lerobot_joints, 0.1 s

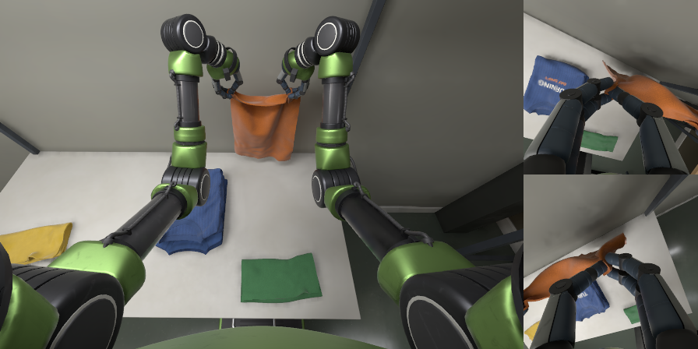R joints -6 46 98 34 -103 133, 702 -99 1264, 29 0 -96, -36 -92 -11, 0, tips 0 -13 144, 12 1 145, -12 0 145. L joints -5 46 97 35 -104 130, 703 105 1265, 29 0 -96, 32 -94 10, 0, tips 0 4 145, 12 -5 147, -12 -3 147. Torso joints 713. Base. Head 0 57. Camera 106 0 1705, 54 0 -84, 0 -100 0
{"right_j1.pos": -6.1, "right_j2.pos": 45.5, "right_j3.pos": 98.0, "right_j4.pos": 33.8, "right_j5.pos": -102.6, "right_j6.pos": 132.6, "right_grip.pos": 0, "right_thumb_x.pos": 0.0, "right_thumb_y.pos": -12.8, "right_thumb_z.pos": 143.9, "right_index_x.pos": 11.5, "right_index_y.pos": 1.2, "right_index_z.pos": 145.0, "right_middle_x.pos": -11.5, "right_middle_y.pos": -0.3, "right_middle_z.pos": 145.3, "left_j1.pos": -5.3, "left_j2.pos": 46.1, "left_j3.pos": 97.2, "left_j4.pos": 35.3, "left_j5.pos": -104.0, "left_j6.pos": 130.3, "left_grip.pos": 0, "left_thumb_x.pos": 0.0, "left_thumb_y.pos": 4.5, "left_thumb_z.pos": 145.0, "left_index_x.pos": 11.5, "left_index_y.pos": -4.9, "left_index_z.pos": 147.0, "left_middle_x.pos": -11.5, "left_middle_y.pos": -3.1, "left_middle_z.pos": 146.6, "t1.pos": 712.9, "forward.pos": 0.0, "left.pos": 0.0, "turn_left.pos": 0.0, "pan.pos": 0.0, "tilt.pos": 57.3}

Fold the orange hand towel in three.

{"right_j1.pos": -6.1, "right_j2.pos": 45.5, "right_j3.pos": 98.0, "right_j4.pos": 33.8, "right_j5.pos": -102.6, "right_j6.pos": 132.6, "right_grip.pos": 0, "right_thumb_x.pos": 0.0, "right_thumb_y.pos": 13.1, "right_thumb_z.pos": 129.9, "right_index_x.pos": 11.5, "right_index_y.pos": -17.5, "right_index_z.pos": 134.0, "right_middle_x.pos": -11.5, "right_middle_y.pos": -20.0, "right_middle_z.pos": 133.2, "left_j1.pos": -5.3, "left_j2.pos": 46.1, "left_j3.pos": 97.2, "left_j4.pos": 35.3, "left_j5.pos": -104.0, "left_j6.pos": 130.3, "left_grip.pos": 0, "left_thumb_x.pos": 0.0, "left_thumb_y.pos": -23.5, "left_thumb_z.pos": 126.6, "left_index_x.pos": 11.5, "left_index_y.pos": 19.1, "left_index_z.pos": 133.6, "left_middle_x.pos": -11.5, "left_middle_y.pos": 19.5, "left_middle_z.pos": 133.6, "t1.pos": 712.9, "forward.pos": -0.1, "left.pos": 0.1, "turn_left.pos": 0.0, "pan.pos": 0.0, "tilt.pos": 57.3}
